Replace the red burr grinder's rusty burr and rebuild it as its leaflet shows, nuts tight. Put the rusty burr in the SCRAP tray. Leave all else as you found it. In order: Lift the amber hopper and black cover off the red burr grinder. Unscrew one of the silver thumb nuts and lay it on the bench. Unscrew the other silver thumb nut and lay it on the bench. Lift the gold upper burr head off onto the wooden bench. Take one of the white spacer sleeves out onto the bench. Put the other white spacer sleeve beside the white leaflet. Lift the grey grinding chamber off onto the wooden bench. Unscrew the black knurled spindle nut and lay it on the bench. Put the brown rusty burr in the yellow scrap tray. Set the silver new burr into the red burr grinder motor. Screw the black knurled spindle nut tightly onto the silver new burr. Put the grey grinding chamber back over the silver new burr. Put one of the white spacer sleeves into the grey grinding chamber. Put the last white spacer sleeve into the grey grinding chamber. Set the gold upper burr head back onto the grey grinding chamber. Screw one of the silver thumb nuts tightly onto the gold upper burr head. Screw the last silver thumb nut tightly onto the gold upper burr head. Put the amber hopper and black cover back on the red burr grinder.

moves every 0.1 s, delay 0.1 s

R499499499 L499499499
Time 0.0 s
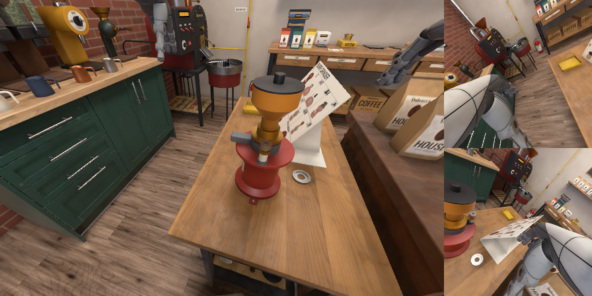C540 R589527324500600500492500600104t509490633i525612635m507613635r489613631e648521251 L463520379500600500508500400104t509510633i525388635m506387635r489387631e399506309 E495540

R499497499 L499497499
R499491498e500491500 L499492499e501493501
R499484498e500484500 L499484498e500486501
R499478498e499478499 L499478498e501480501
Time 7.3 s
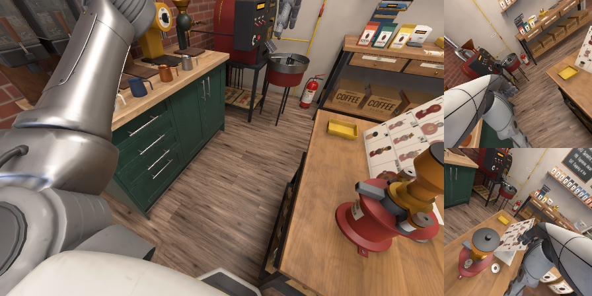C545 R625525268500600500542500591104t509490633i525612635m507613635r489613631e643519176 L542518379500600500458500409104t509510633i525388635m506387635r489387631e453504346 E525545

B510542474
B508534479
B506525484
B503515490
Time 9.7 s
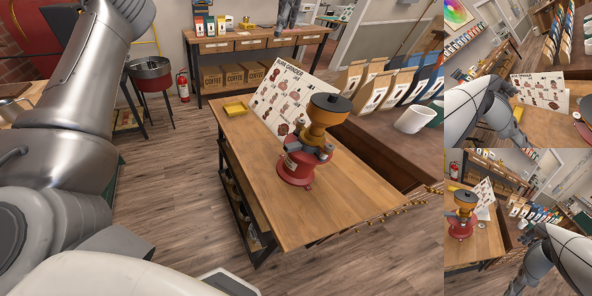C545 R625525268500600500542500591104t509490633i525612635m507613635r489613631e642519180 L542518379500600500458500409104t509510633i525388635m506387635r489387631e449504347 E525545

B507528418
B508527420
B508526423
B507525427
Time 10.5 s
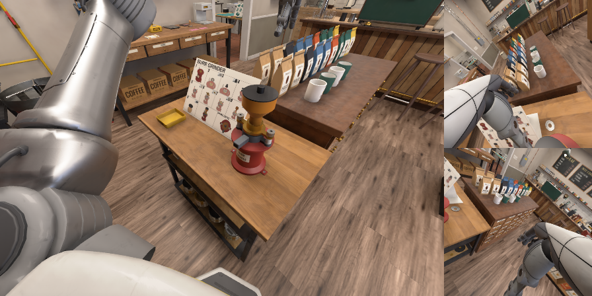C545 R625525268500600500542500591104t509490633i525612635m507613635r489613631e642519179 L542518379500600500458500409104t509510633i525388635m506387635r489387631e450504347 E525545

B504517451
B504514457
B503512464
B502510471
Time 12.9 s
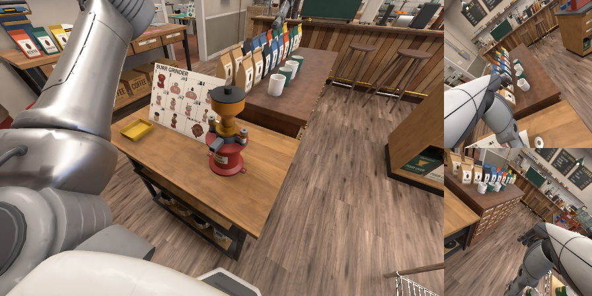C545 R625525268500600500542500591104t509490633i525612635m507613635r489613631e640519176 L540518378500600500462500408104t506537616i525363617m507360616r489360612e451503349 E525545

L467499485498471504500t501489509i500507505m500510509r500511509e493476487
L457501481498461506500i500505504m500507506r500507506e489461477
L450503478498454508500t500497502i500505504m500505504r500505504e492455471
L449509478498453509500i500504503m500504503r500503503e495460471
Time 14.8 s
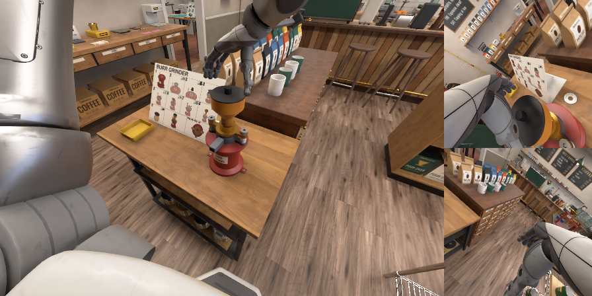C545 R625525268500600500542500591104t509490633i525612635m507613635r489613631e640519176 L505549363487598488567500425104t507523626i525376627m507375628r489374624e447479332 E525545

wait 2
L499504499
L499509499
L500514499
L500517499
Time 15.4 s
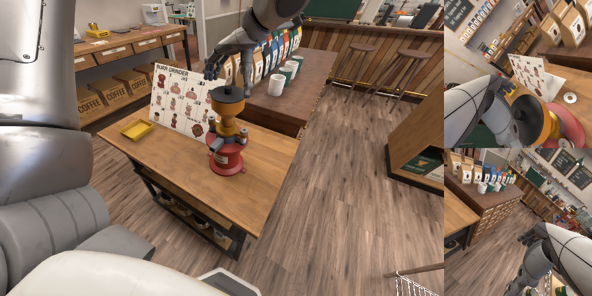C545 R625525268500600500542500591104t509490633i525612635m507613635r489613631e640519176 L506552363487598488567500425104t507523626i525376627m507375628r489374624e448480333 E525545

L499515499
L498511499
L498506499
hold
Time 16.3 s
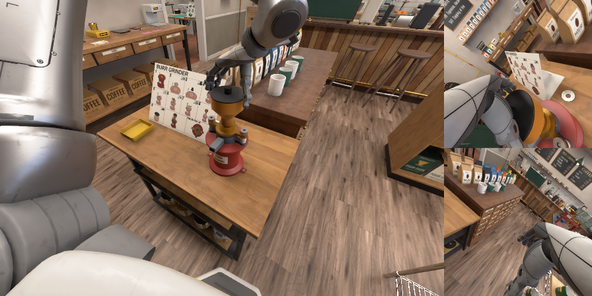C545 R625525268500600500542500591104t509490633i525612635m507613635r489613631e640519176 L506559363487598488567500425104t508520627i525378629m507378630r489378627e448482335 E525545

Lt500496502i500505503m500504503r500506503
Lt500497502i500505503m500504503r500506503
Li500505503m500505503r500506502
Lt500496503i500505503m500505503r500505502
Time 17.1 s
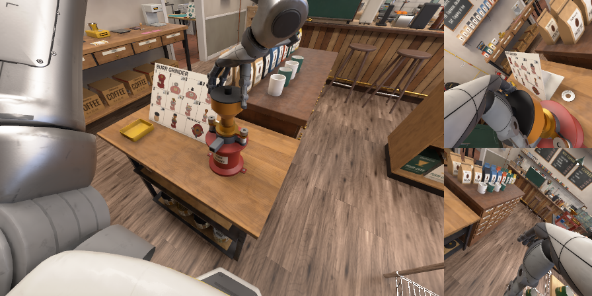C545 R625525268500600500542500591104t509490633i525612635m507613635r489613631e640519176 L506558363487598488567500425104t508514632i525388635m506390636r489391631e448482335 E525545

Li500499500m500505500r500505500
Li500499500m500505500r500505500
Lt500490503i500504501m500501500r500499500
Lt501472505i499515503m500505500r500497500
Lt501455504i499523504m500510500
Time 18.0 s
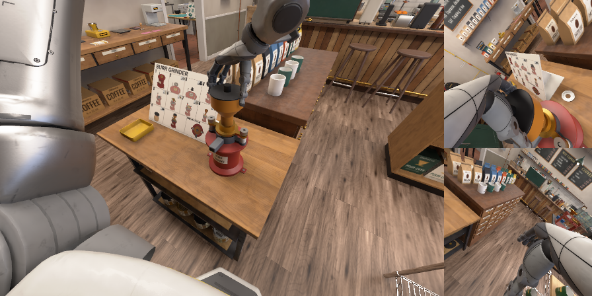C545 R625525268500600500542500591104t509490633i525612635m507613635r489613631e640519176 L506556363487598488566499425099t509506634i526389635m507392635r488394631e448482334 E525545

L501479500500502500500t500458501r501507501
L506485502500504500500t500458501r501506501e506494495
L516491507501508500500t500458501
L530495513501513500500t499458501r501508501
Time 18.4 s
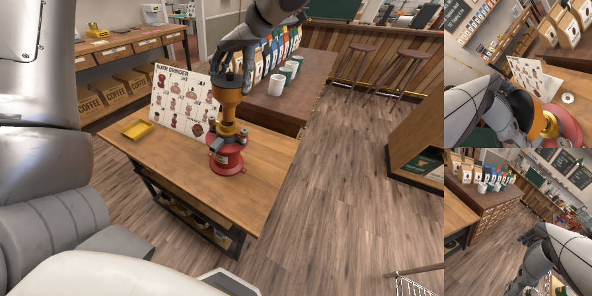C545 R625525268500600500542500591104t509490633i525612635m507613635r489613631e640519176 L508548364487598489563500422099t509506634i526390635m507392635r489394631e448479332 E525545

L542498518501518500500t499458501r501509501
L549499521501521499500t499459501i497523503
L552502522501522499500t499459501
L551508522501523499500t499458501
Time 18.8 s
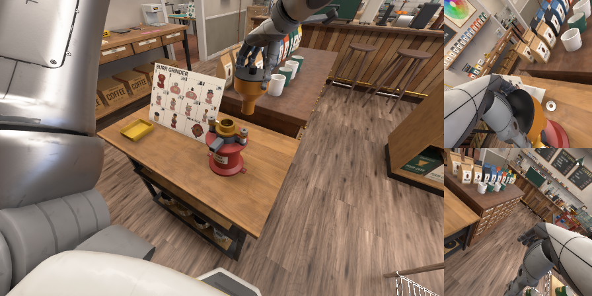C545 R625525268500600500542500591104t509490633i525612635m507613635r489613631e640519176 L527548373484598493539500408098t509506634i526391635m507392635r489395632e460481333 E525545

L546520519501523499500t499458501
L538534516501521499500t499458501i498520503e525522510
L527545512501518499500t498458501
L516553507501515499500t498458501
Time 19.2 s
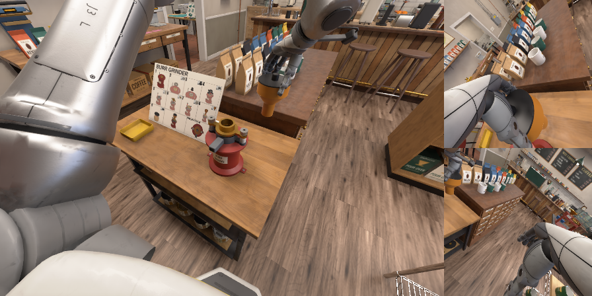C545 R625525268500600500542500591104t509490633i525612635m507613635r489613631e639519176 L547559381481598499508500400098t509506634i525392635m507392635r489395632e473489337 E525545

L507557502500512500500t498459501
L501558500500509500500t498459501
L499557499500508499500t498459501
L498554498500507499500t498459501
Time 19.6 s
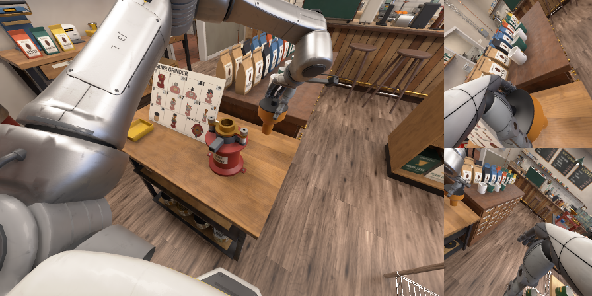C545 R624524268500600500542500591104t509490633i525612635m507613635r489613631e640519176 L550584383480598502491500400098t509506634i526392635m507392635r489395632e476500343 E525545

L498544498500505500500t498459501
L498529499500503500500t497459501e507514504
L498515499t497459501
L499504498t497459501
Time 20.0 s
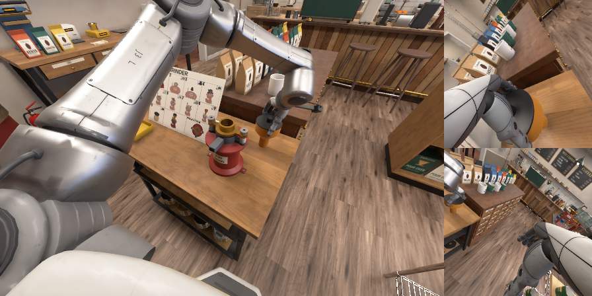C545 R625524268500600500542500591104t509490633i525612635m507613635r489613631e640519176 L550601382480598503485499401098t509506634i526392635m507392635r489395632e479509346 E525545

Lt497459501
Lt497459501
Lt497459501
L498501500500500499500t496459501
L498506499t496459501
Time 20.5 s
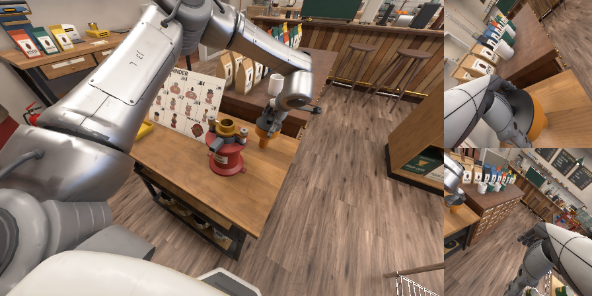C545 R625524268500600500542500591104t509490633i525612635m507613635r489613631e639519176 L550602382481598503485500401098t509506634i526392635m507392635r489395632e479509347 E525545

L498509499500500499500t496459501
L499509499t496459501
L498507499500500499500t496459501r502508501
Lt496459501
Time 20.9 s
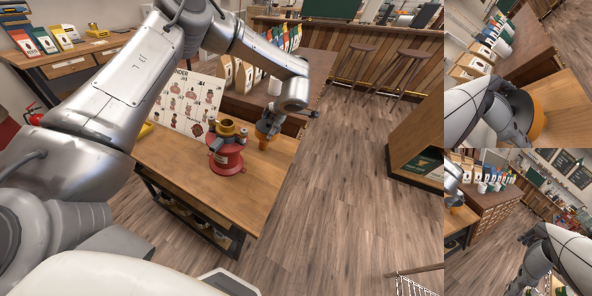C545 R625524268500600500542500591104t509490633i525612635m507613635r489613631e640519176 L550606382482598502485500401098t509506634i526392635m507392635r489395632e479511347 E525545

Lt496460501
L499499499t495460501r501509501
Lt495460501
L499500499t497480502i499510502m500508500r501504500
Lt500499500i500500501m500500501r501500500
L498499499500499500500t500500501i500499500m500499500r500499500
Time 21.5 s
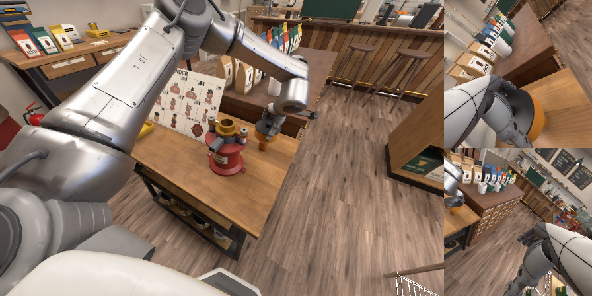C545 R625524268500600500542500591104t509490633i525612635m507613635r489613631e640519176 L550606382483598503485500401101t509508633i526390635m507392635r489395632e479512347 E525545

Lt500500501m500499500r500499500
Li500502501m500499500r500499500
Lt500498501i500500501m500499500r500498500
Lt500500499i499497499m500495499r500495500
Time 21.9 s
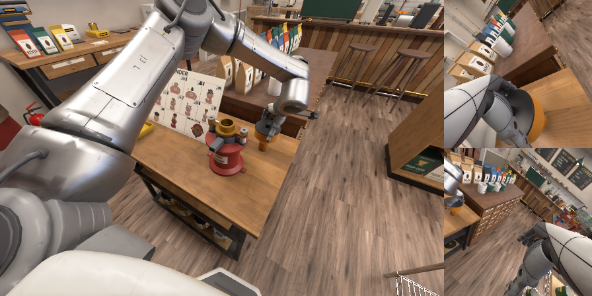C545 R625524268500600500542500591104t509490633i525612635m507613635r489613631e640519176 L550606382482598503485500401104t508512632i526386634m507391636r489393632e479511347 E525545

Lt500505497i499495497m500492497r500489497
L499497500t499506495i498492495m500491496r500488496
L499493500t499505498i499501500m499501501r499493497
L499486499t498506498i500506502m499503501
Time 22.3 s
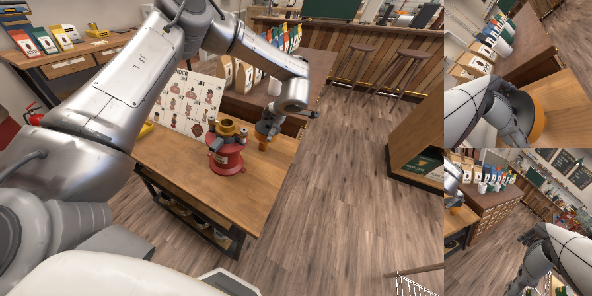C545 R625525268500600500542500591104t509490633i525612635m507613635r489613631e640519176 L550605382482598502486500401104t508520628i524384633m507383633r489381628e479511347 E525545

L498478499t498503499i500501499m500500499r500499499
L498477499t498500500i500497498m500498498
L499482499t499497501i500496497
L499490500t499496502
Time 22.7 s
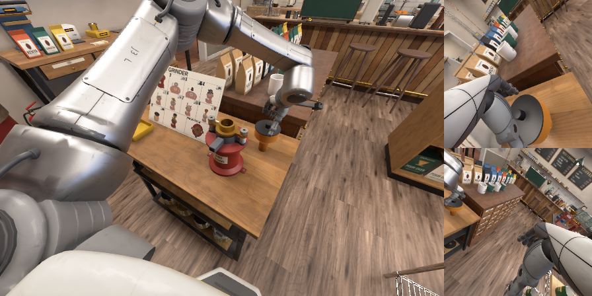C545 R625524268500600500542500591104t509490633i525612635m507613635r489613631e640519176 L550597382483598503485500401104t507522628i524390636m506383632r489380627e477507346 E525545

Lt500504497i501492495m500497499
Lt500501498
L499499499t501497500m500497499
Lt499495503i500504502m500502501
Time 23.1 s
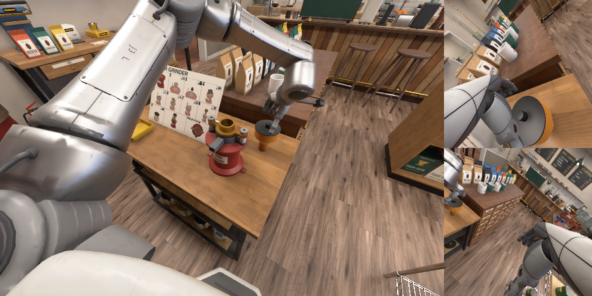C545 R625525268500600500542500591104t509490633i525612635m507613635r489613631e640519176 L550596382482598502486500401104t507522627i525381631m506381631r489380627e477506346 E525545

Lt499480506i499514504m500508501
Lt500504498i500498500m500499500
Lt499507496i500494498m500497499r500501500
Lt499508498i501495500m500497501r499524502
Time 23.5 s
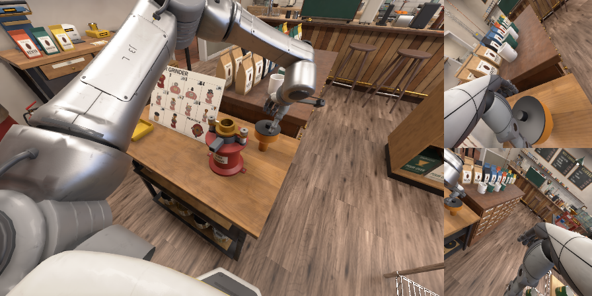C545 R625524268500600500542500591104t509490633i525612635m507613635r489613631e640519176 L550596382482598502486500401104t508515630i525385633m506383632r489380627e477506346 E525545

Lt501495503i501503502m500503502r498558489
Lt501490504i501506503m500506503r500570457
Lt501491503i500504502r502546448
Lr502517464
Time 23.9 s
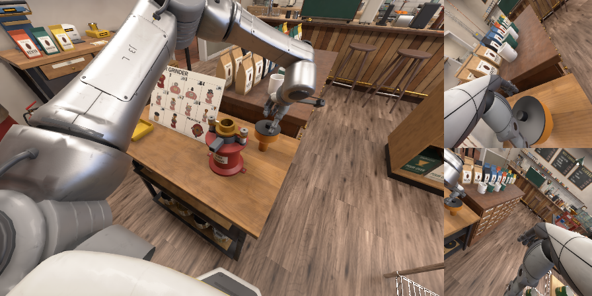C545 R625524268500600500542500591104t509490633i525612635m507613635r489613631e640519176 L550596382482598502486500401104t508513632i526386634m506386634r488450599e477506346 E525545

hold
Lr500501493
Lt501495501i500502501m500503501
L498495499500501499500t501492501i500505501m500507501r500499496
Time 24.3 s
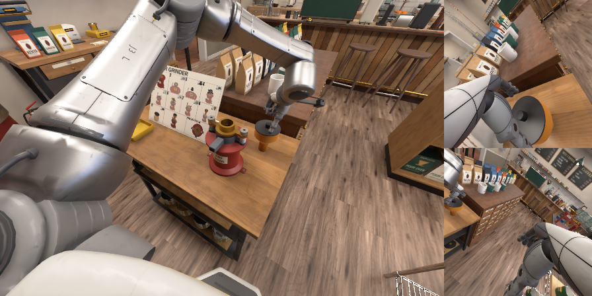C545 R625524268500600500542500591104t509490633i525612635m507613635r489613631e640519176 L550596382482598502486500401104t509509633i526388635m506388635r489457573e477506346 E525545

L498490499500502499500t502490501i500508501m500509501
L497482499500504499500t502490500i500510500m501510500
L496475497499506499500t502490500i500510499m501510499
L492468494498509499500t502489500i500509499m500511499
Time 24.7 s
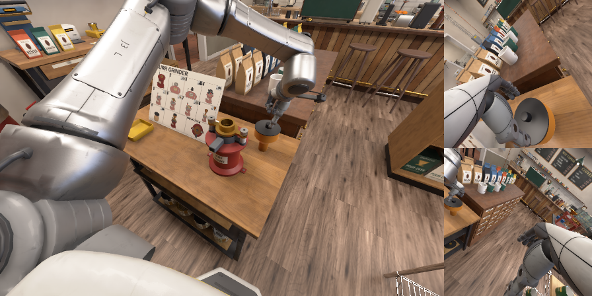C545 R625524268500600500542500591104t509490633i525612635m507613635r489613631e639519176 L549590382484599503481500402082t511497634i525399636m507399636r489456571e474504346 E525545

L488465490497512498500t502489500i500509500m500511500
L482466485497516497500t502489500i500509500m500511500
L477471480497519497500t502490500i500510500m500511500
L472479476496521497500t501491500i500511500m500511500e449492497
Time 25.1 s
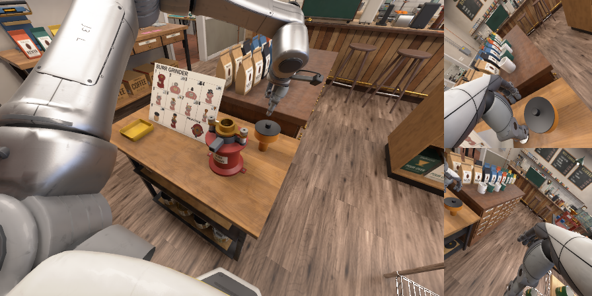C545 R625524268499600500542500591104t509490633i525612635m507613635r489613631e640519176 L544576377487599503461498408055t513483634i525411635m507413635r489456571e460497345 E525545

L469488473496521496500t501492500i500511500m500511500
L467495471497521496500t501493500i500511500m500505500
L467499471497522497500t500498500i500505500m500505500
L467501472497521497500t500498500i500503500
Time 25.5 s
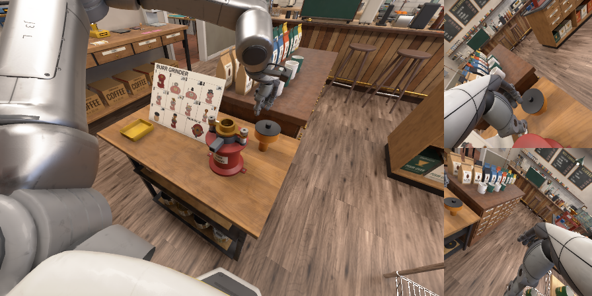C545 R625525268500600500542500591104t509490633i525612635m507613635r489613631e640519176 L530572363494600503430498428032t515473634i525425635m507424635r489456571e431497343 E525545

L469502474497519497500t500493499i500503499m500505499r500500499
L474505477497517497500t500501500i500501500m500501500r500501500
L480506482498514497500t500498500i500501500m500501500r500501500
L488509489498509498500t500502501i500499501m500498501e484509497
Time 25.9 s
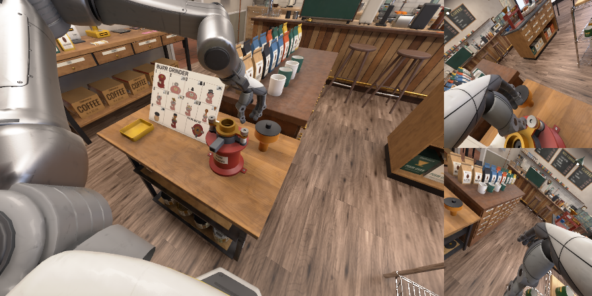C545 R625524268500600500542500591104t509490633i525612635m507613635r489613631e640519176 L520573355499600502415500447028t515471634i525427635m507428635r489457571e416502340 E525545

L494513495498505500500
L498516498499503500500t500501500m500499500r500499500
L499518499
L498516499
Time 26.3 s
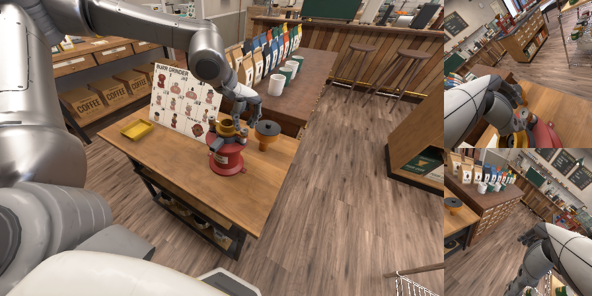C545 R625525268500600500542500591104t509490633i525612635m507613635r489613631e640519176 L518579353500600500412500453029t515472634i525426636m507426635r489457571e412505340 E525545

L498510499
L499504499
L499501499
hold
